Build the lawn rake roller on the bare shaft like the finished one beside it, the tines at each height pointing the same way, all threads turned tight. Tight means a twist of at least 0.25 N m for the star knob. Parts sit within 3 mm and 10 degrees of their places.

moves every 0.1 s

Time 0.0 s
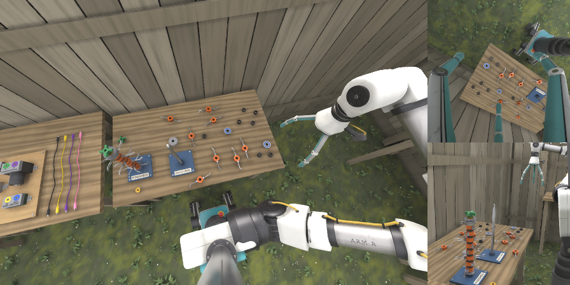C569 R588644308500600500404500473175t500404700i583548700m417548700e626589228

R499499499
hold
R499499499
Re504498501
Re506495501
R499499498e507491501
R499500498e508490502
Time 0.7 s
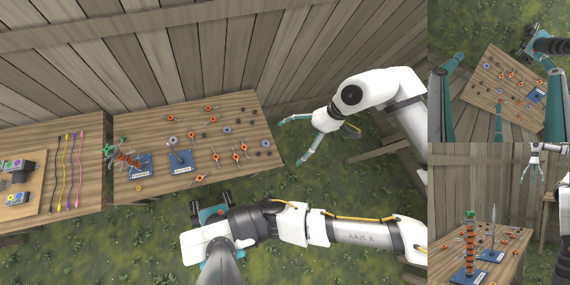C569 R587647311500600500404500473175t500404700i583548700m417548700e626591232

Re509488502
Re509486502
R499500499e510484502
Re510483503
Re511482503
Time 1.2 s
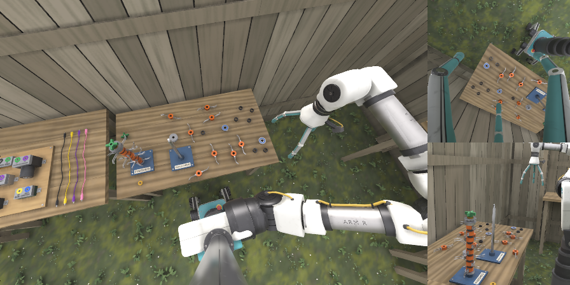C569 R585656319500600500404500473175t500404700i583548700m417548700e626592240

Re511481503
R499499499e510481503
Re510482503
Re510483504
Re509482504
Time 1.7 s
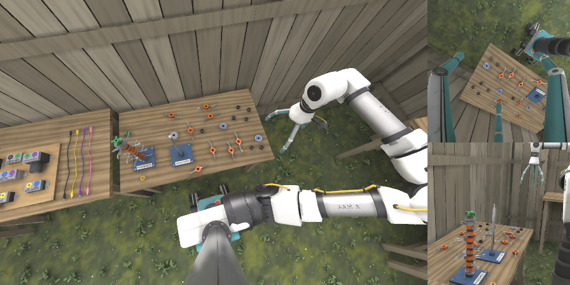C569 R582667328500600500404500473175t500404700i583548700m417548700e627595251

Re509482504
Re509482504
R499498498e509483504
Re508485503
Re507487503
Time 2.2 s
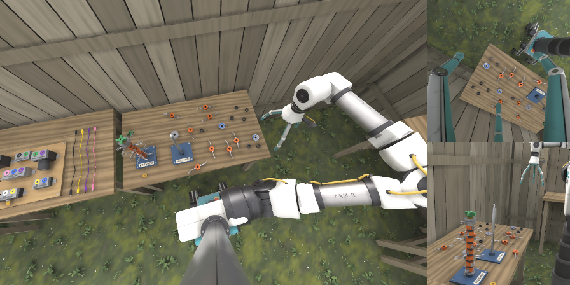C569 R581678335500600500404500473175t500404700i583548700m417548700e628598259

Re505490502
Re505492501
hold
R499497499
hold
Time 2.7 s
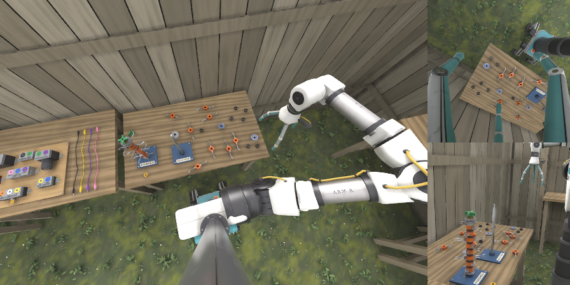C569 R580683337500600500404500473175t500404700i583548700m417548700e628600263

hold
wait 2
Re505505501
Re513519504
Re520535509
Re523547513
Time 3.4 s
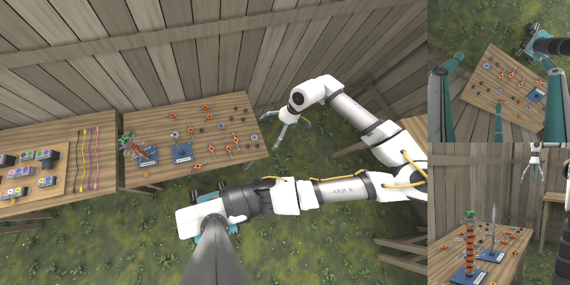C569 R580684337500600500404500473175t500404700i583548700m417548700e631605264

Re522552516
R498499499e520554518
R498499499e516552519
Re513550519
Re509545518
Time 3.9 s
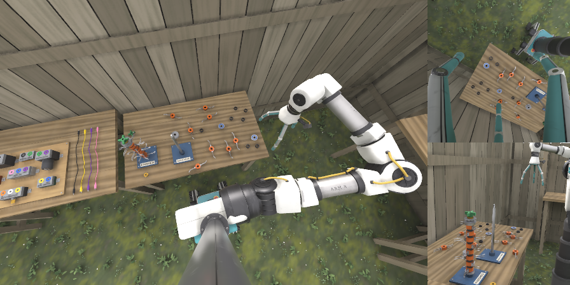C569 R580684337499600500404499473175t500404700i583548700m417548700e638625271

Re506539516
Re504534514
hold
hold
hold
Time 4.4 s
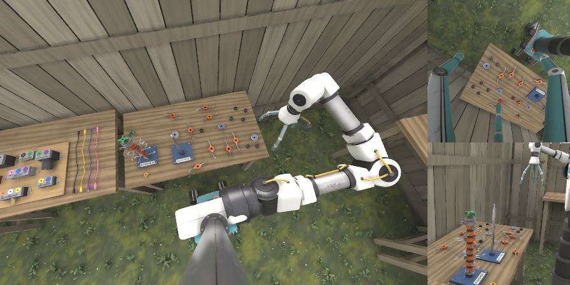C569 R580684337500600500404500473175t500404700i583548700m417548700e639638277

hold
hold
hold
B501500504
B502501512
B503502522
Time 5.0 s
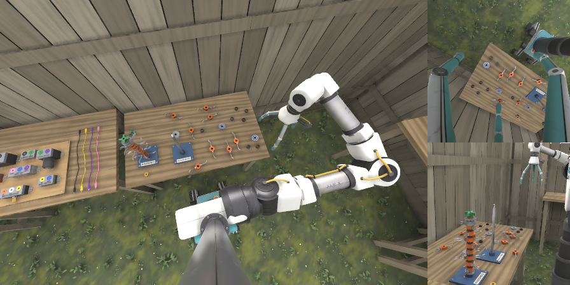C569 R580684337500600500404500473175t500404700i583548700m417548700e639638279

B504502532
B505503540
B506503548
B507504556
B508504563
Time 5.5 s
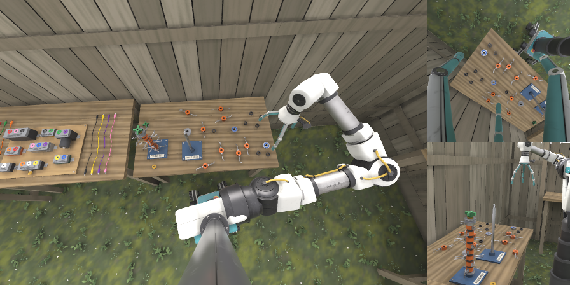C569 R579684337500600500404500473175t500404700i583548700m417548700e639638278

B509505569
B510506574
B510506577
B510506580
B510506582
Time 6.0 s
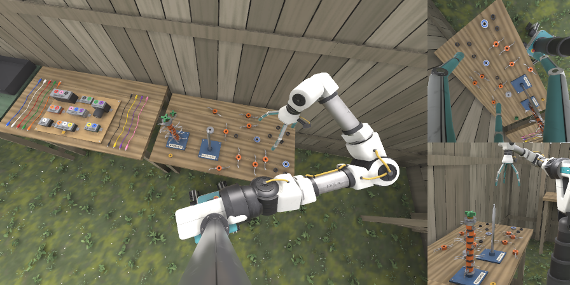C569 R579684337500600500404500473175t500404700i583548700m417548700e639639278

B511506582
B511506581
B510506578
B509506575
B509505571
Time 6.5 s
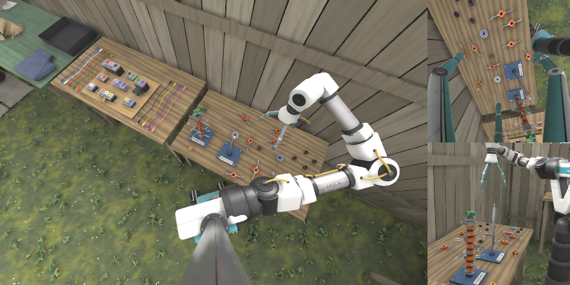C569 R579684337500600500404500473175t500404700i583548700m417548700e639638278

B509505566
B508504560
B507504553
B505503545
B504503536
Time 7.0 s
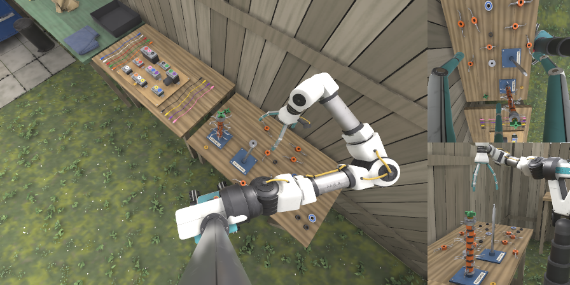C569 R580684336500600500404500473175t500404700i583548700m417548700e640638277

B503502527
B503501518
B501500509
hold
hold
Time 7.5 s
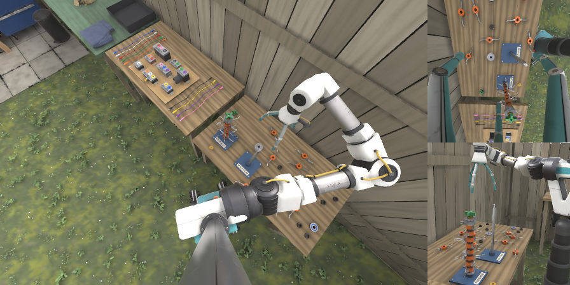C569 R580684337500600500404500473175t500404700i583548700m417548700e640638277

hold
hold
R505506494500498500500t500502500i499499500m501499500
R513515487500496500500t500507500i494497500m506497500
R524528479501494500500t500512500i490494500m510494500
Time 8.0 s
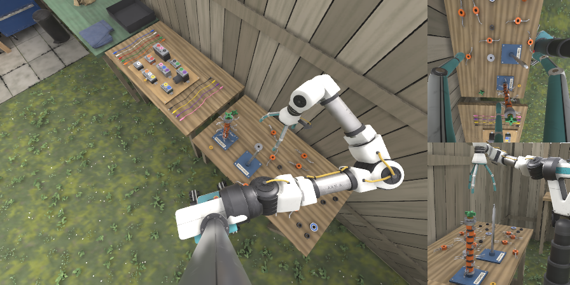C569 R581686335500600500404500472174t500407700i581547700m419547700e640635273

R532537473501491500500t500511500i490495500m510494500
R537544469501489500500t500511500i491495500m509495500
R540547467501488500500t500511500i491495500m510495500e493483429
R541548467501487500500t500511500i491494500m509495500e492490434
R540548467501486500500t500511500i491494500m509494500e491495440
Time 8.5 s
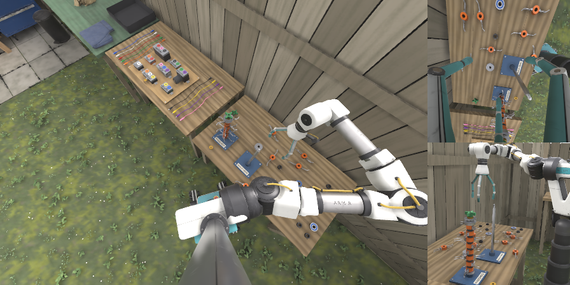C569 R596703325500600501409500458136t500426700i565537700m436537700e639626247

R540548467501485500500t500511500i491494500m509494500e490498446
R540549467501485500500t500511500i490495500m510494500e489500453
R540549467501484500500t500511500i490495500m510495500e489502458
R540549468502484500500t500511500i490495500m510495500e490507461
R540550468501484500500t500511500i490494500m510494500
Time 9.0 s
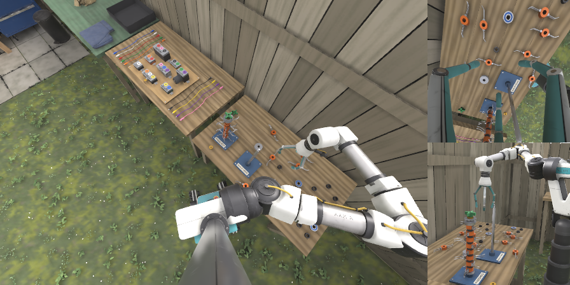C569 R612723313499600502420500440101t500444700i550529700m451529700e634625228

R539550468501484500500t500512500i490494500m510494500
R539550468501485500500t500512500i490494500m510494500
R539550468501485500500t500505500i490494500m510494500e495514480
R539550469501485500500t500505500i496497500m504497500e497518483
R539551469501485500500t500501500i499500500m501500500e498521485
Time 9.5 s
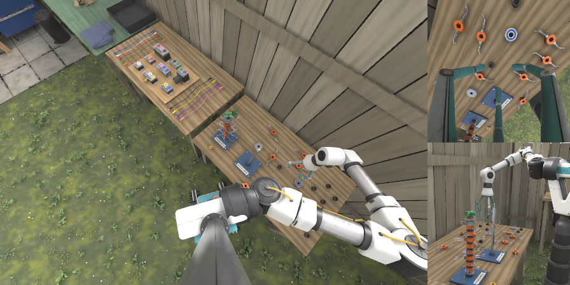C569 R628743301497600503434501425069t500458700i535520700m465520700e632630219

R539552470501486500500t500510498i491495498m510495498e500523490
R538552470501487499500t500502500i498499500m502499500e501525493
R537553471501488499500t500508499i491494499m509495499e502528494
R535552472501489499500t500497501i503502501m496502501
R528547477500492500500
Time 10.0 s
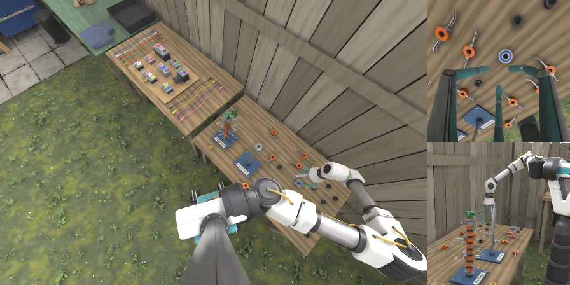C569 R643764289496600504448502414054t500466699i529516699m472517699e631639215

R520539484500495500500
R511525491500497499500i502501500
R505513496t500499500
hold
hold
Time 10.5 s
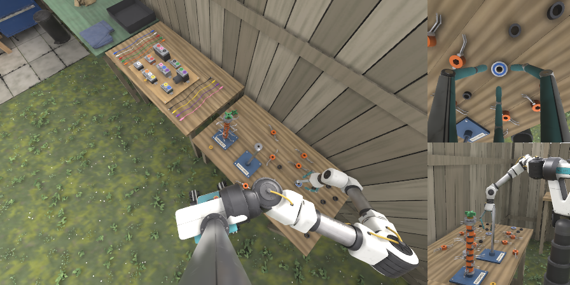C569 R649775285496600504453502412064t500462700i533519700m467519700e632644216

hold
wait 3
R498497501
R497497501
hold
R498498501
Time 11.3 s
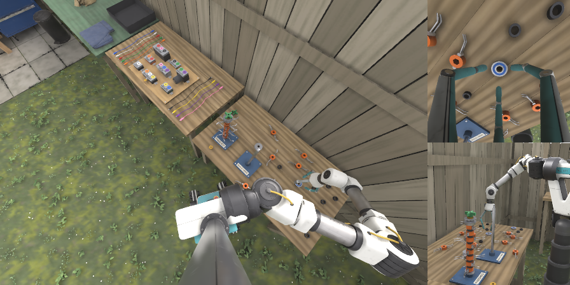C569 R648774285497600504453502412064t500462700i533519700m467519700e632644216

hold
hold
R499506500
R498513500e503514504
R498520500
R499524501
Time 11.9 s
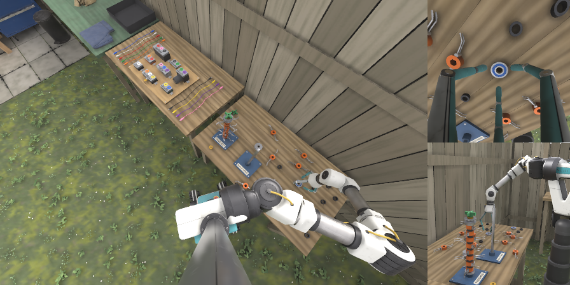C569 R648778285497600504453502412064t500462700i533519700m467519700e633646216

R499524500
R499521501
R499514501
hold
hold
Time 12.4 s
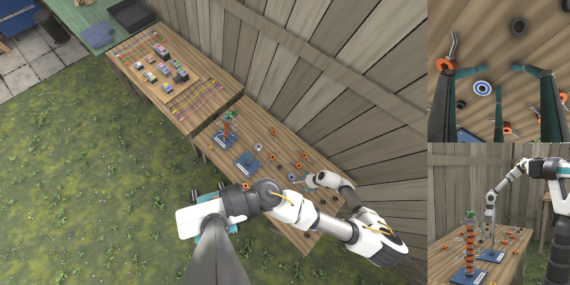C569 R648786285497600504453502412064t500462700i533519699m467519700e634651219

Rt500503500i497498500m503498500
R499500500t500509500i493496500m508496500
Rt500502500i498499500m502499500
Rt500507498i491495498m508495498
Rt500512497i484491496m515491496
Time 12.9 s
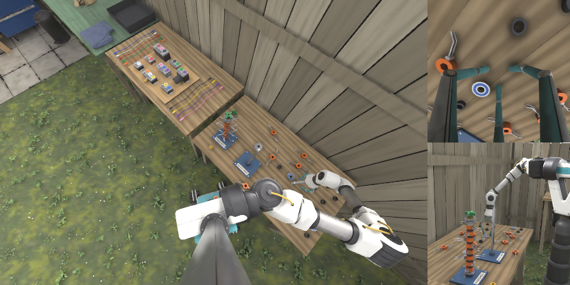C569 R648786285497600504453502412048t500469699i527515698m474515699e634651220

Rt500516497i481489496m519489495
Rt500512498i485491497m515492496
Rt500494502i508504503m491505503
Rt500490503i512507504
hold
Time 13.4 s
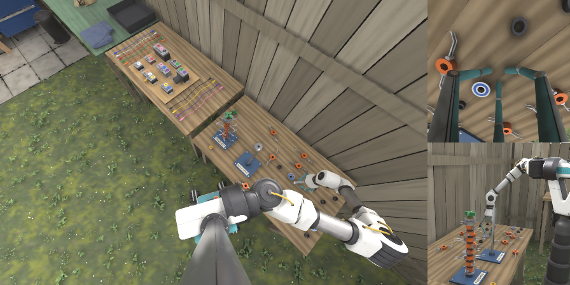C569 R648786285497600504453502412038t500473699i522512699m478513699e634651220

Rt500498501m496502501
hold
Ri502501501
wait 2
R493490506t500494500i508505501m495503500
R487480512t500489500i514508500m490506500e501495503
R478467522i511506500m491505500
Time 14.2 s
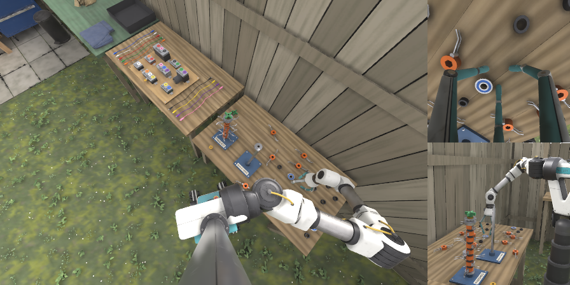C569 R646783287497600504453502412059t500465700i533519700m470517699e634649220

R472460528i504502500
R472470528
R476486524i498499500
R484497516
hold
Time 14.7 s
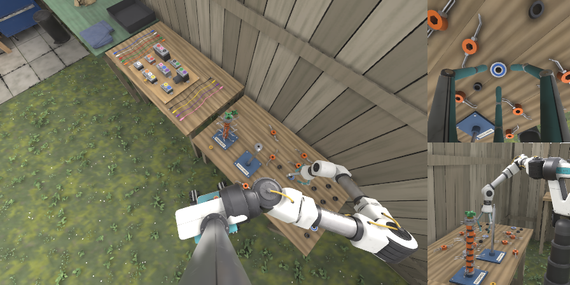C569 R638775296497600504453502412064t500462700i534519700m467519699e636644224

hold
hold
hold
R498506500e502508504
R498512500e503511507
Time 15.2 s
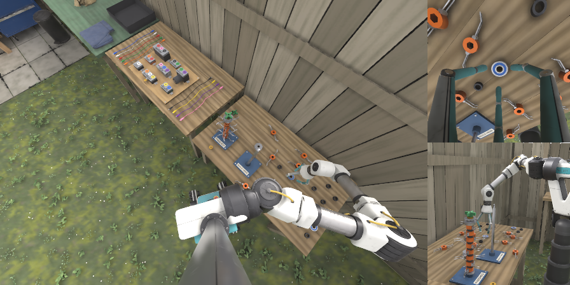C569 R637776297497600504453502412064t500462700i534519700m467519699e636645225

R498520500e504515509
R499524500e505515513
R499524500e504517511
R499520499e504513512
R499513500e503509509
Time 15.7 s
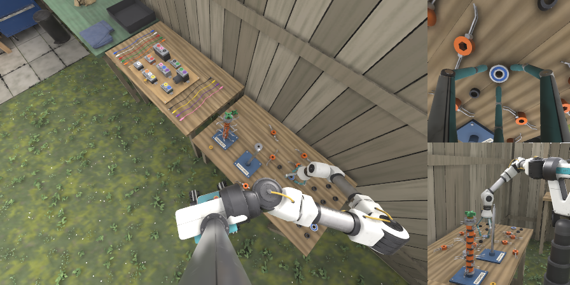C569 R637784296497600504453502412064t500462700i534519700m467519699e638649228

Re502506506
R499502500
Rt500503500i497499500m502499500
Rt500508500i492496500m507496500
R498501500500501501500t500502500i498499500m502499500
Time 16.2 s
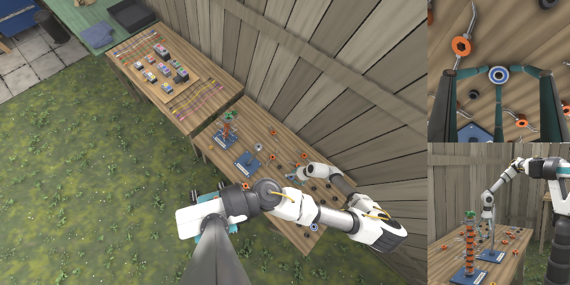C569 R637786297497600504453502412055t500467700i530518700m471517699e638650230

Rt500506499i491495499m508495499
Rt500511497i485491496m514492496
R498500500500500500500t500515496i480489495m519490495
Rt500513497m515492496
Ri484490496m515491496
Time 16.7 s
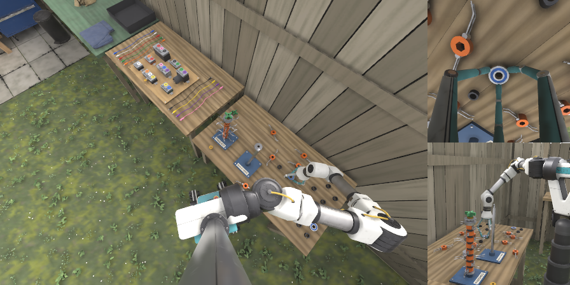C569 R637786297496600504452501412045t500471698i525515698m476514698e638651230

Rt500512498
hold
Ri484490496
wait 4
R499500500
hold
hold
R498487500
R496473501
R490455502e494481484
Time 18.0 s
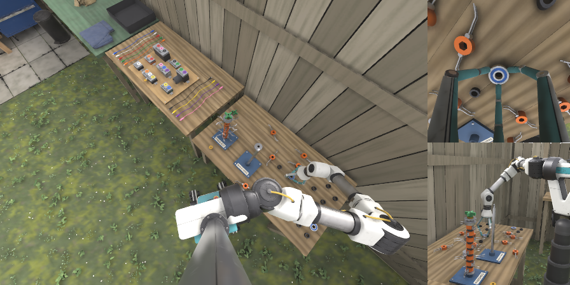C569 R636782297496600504452502412044t500471699i525515699m475514698e637649229

R484441504e491478478
R477433506m516492496
R473430507
R469431508e491475486
R466432509e491478487
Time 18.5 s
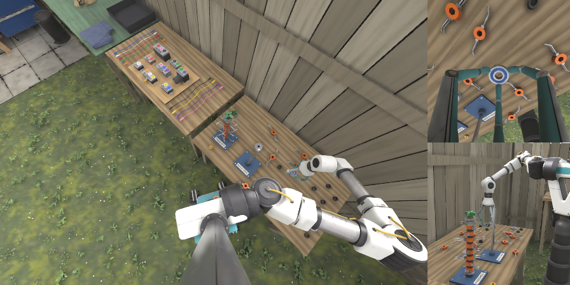C569 R628756299497600504452502412044t500471699i525515699m476514698e634638220

R463434509500499500500e492481490
R461436509500497500500e493483494
R458437510500494500500e495485498
R456438511500490501500e498489503
R454440512499487501500e502490508
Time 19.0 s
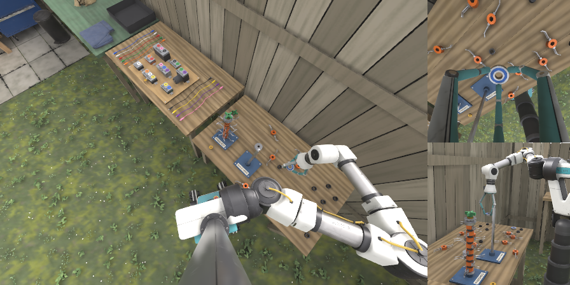C569 R612731303496600504458502409044t500471699i525515699m476514698e631630217

R453441512499485501500e504491514
R451444513500484500500e507494519
R449445514500484500500e510497526
R447448514500484500500e513500534
R445451514500484501500
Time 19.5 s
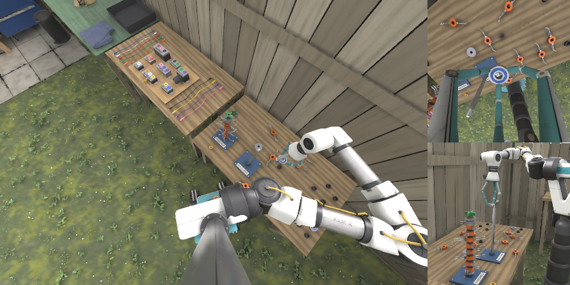C569 R593710309496600503479502402044t500472699i525515699m476514698e634628225

R441455515500484501500
R438460516500484501500
R434469517500485500500
R433479518500487500500e512524599
R440492516500490501500
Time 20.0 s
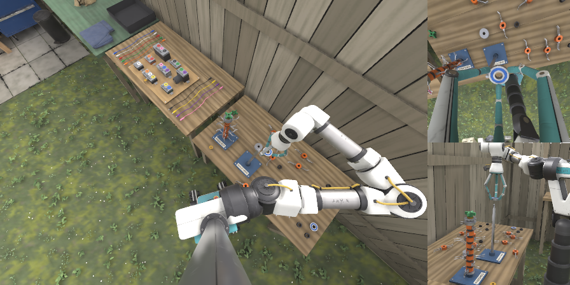C569 R569697315496600502499502400044t500471699i525515699m476514698e641631255

R450502512
R467505507
hold
hold
hold
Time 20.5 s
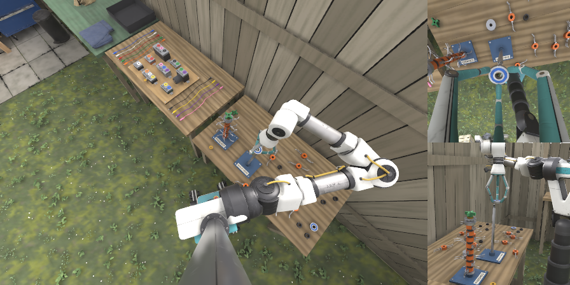C569 R559698317494600502502502400044t500471699i525515699m476514698e640640277

hold
hold
Ri484489495m516492496
hold
R498498498
R498498497
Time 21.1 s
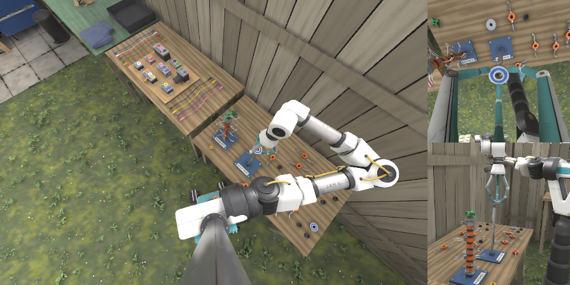C569 R559698317494600502502502400044t500471699i525515699m476514699e640640277

hold
R499498498
hold
hold
hold
R503498501
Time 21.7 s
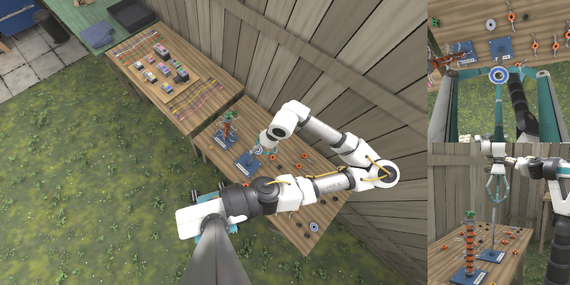C569 R559698317494600502502502400044t500471699i525515699m476514699e640640276

R508498504
R512498506
R513499506
R509500504
R505502502500500499500
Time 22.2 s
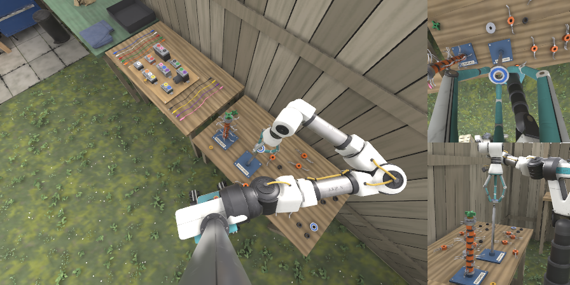C569 R563698319494600502502502400044t500471699i525514699m476514699e641637271

R501511500
R499521499
R498529499
R498534498
R499541498501500502500
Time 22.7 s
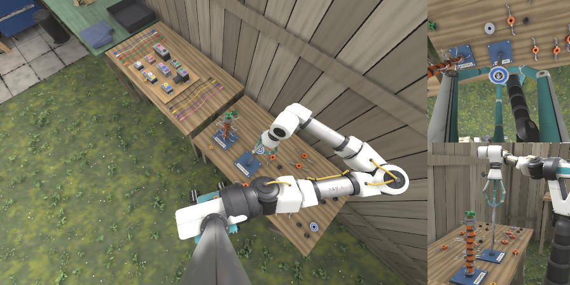C569 R564707320495600501502502400044t500471699i525514699m476514699e641636270

R500548498502500505500
R503554498504500511500m515490495e500483461
R504557497506500517500
R505560497507500519500
R505564497507501517500
